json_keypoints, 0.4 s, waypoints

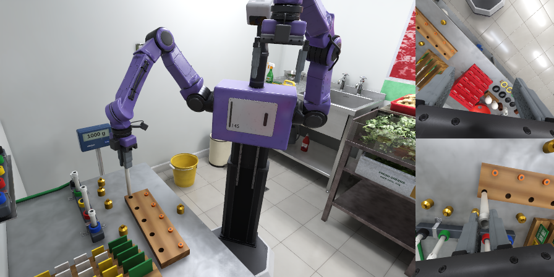R 423 -421 191, 0 0 -100, 34 94 0, 18. L 460 73 581, 0 0 -100, 0 100 0, 94. Base. Camera 1106 76 704, -87 -23 -44, -28 96 4
{"right": {"points": [422.6, -420.9, 310.7, 416.4, -438.7, 190.7, 429.5, -402.8, 190.8]}, "left": {"points": [460.4, 73.0, 700.9, 460.4, 130.1, 581.0, 460.3, 16.1, 580.9]}, "base": [0.0, 0.0, 0.000]}

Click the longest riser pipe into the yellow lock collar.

{"right": {"points": [465.5, -478.2, 360.6, 462.3, -487.5, 240.6, 469.1, -468.7, 240.6]}, "left": {"points": [459.5, 73.8, 701.2, 459.5, 130.8, 581.2, 459.5, 16.8, 581.2]}}
